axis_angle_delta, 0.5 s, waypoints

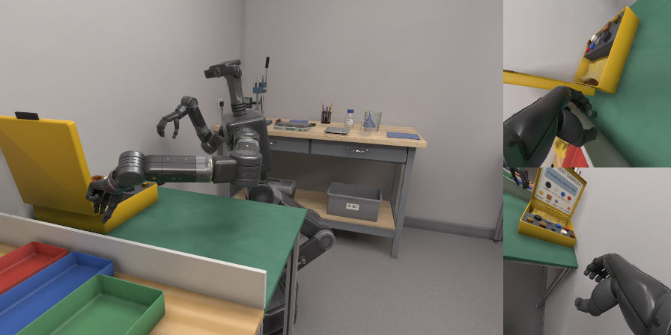R 393 -284 983, 18 20 -96, 83 50 26, 48, tips 15 15 124, 21 78 125, 4 79 125, -13 79 121, -27 81 109. L 532 495 901, 40 2 -92, -46 87 -18, 37, tips 14 -21 124, 23 -73 125, 6 -73 125, -10 -40 66, -21 -39 59. Base. Camera 258 1408 1307, -17 -94 -29, -98 18 2

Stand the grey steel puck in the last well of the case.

right position: 0.0 0.0 0.0; rotation: -0.52 0.85 0.07 0.1; gripper: 4.9; thumb: 0.0 0.0 0.0; index: 0.0 0.0 0.0; middle: 0.0 0.0 0.0; ring: 0.0 -0.1 0.0; little: 0.0 -0.1 0.1
left position: 1.6 1.2 -0.6; rotation: 0.52 -0.23 -0.82 1.6; gripper: 3.7; thumb: 0.0 0.0 0.0; index: 0.0 0.0 0.0; middle: 0.0 0.1 0.0; ring: 0.0 0.0 0.0; little: 0.0 0.0 0.0
base: 0.0 0.0 0.0
